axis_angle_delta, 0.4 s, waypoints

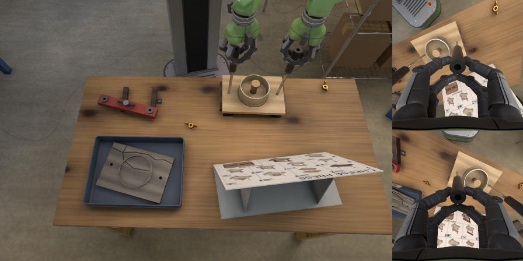R 531 5 1105, 1 2 -100, -13 99 1, 18, tips 18 -16 146, 18 18 146, -18 5 142, -18 -6 142. L 578 179 1104, 1 0 -100, 61 79 1, 18, tips 18 17 146, 18 -18 146, -18 -6 142, -18 5 141. Base. Camera 1066 -238 1790, -41 8 -91, 22 98 -2

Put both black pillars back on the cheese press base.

right position: 0.0 0.0 -8.7; rotation: -0.73 0.13 -0.68 0.5; gripper: 0.3; thumb: 0.0 1.7 -0.7; index: 0.0 -2.6 -1.2; middle: 0.0 -1.1 -0.5; ring: 0.0 1.0 -0.5
left position: 0.0 -0.1 -8.7; rotation: -0.05 0.20 -0.98 0.5; gripper: 0.4; thumb: 0.0 -1.7 -0.7; index: 0.0 2.4 -1.0; middle: 0.0 1.0 -0.5; ring: 0.0 -1.0 -0.6
base: 0.0 0.0 0.0
